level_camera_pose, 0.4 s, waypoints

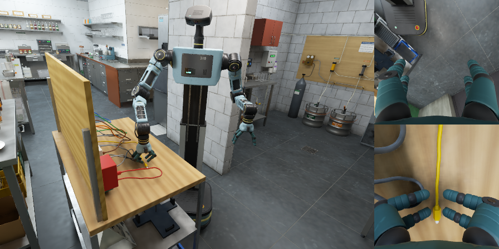R -216 682 1012, -1 100 2, 89 0 46, 20, tips 19 -18 108, 19 18 108, -19 18 108, -19 -18 108. L 398 587 1156, 0 100 0, 100 0 -7, 112, tips 19 66 131, 19 -66 131, -19 -66 131, -19 66 131. Base. Camera 1540, 2 39 92, 100 -5 0
R446671503499600502589500546020t500500500i500500500m500500500r500500500 L599647539500600500600500493112t500500500i500500500m500500500r500500500 B500500500

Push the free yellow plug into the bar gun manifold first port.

R446674503499600502589500546021t500500501i500501501m500501501r500499501
